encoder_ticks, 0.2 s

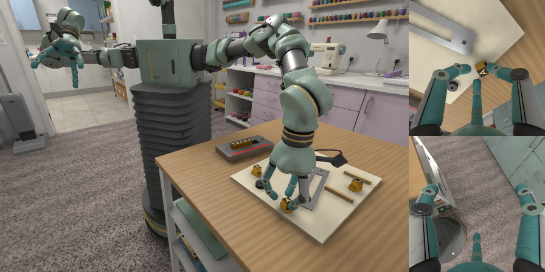R joints 87 63 -46 141 -127 109 -48, 419 -220 1070, 61 31 -73, 10 -95 -31, 142, tips 0 -82 147, 71 41 147, -71 41 147. L joints -66 132 21 58 -64 72 2, 530 558 823, 0 0 -100, 82 57 0, 32, tips 0 29 147, 19 -10 147, -19 -11 147. Torso joints 272. Base. Camera 946 503 1166, -85 -31 -43, -34 94 -1
3036,2766,1529,3652,601,3293,1501,142,0,-82,147,71,41,147,-71,41,147,1301,3553,2284,2703,1319,2866,2069,32,0,29,147,19,-10,147,-19,-11,147,272,0,0,2048

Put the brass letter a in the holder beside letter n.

3036,2766,1528,3652,600,3293,1501,142,0,-82,147,71,41,147,-71,41,147,1301,3553,2284,2703,1319,2866,2069,26,0,29,147,14,-8,147,-14,-9,147,272,0,0,2048
